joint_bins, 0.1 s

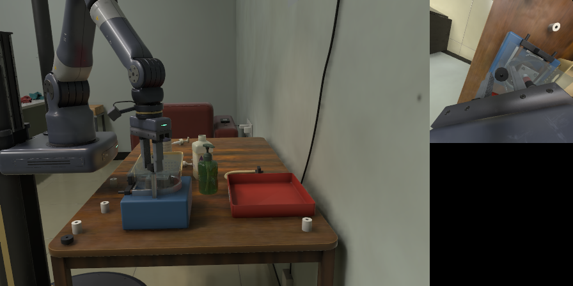R joints 43 37 97 0 45 93, 364 -283 173, 0 0 -100, -70 72 0, 38. Torso joints 537. Base. Camera 505 -1097 414, 2 97 -23, 100 -2 -2

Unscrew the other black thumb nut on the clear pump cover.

128 128 128 128 128 171 88 128 128 128 128
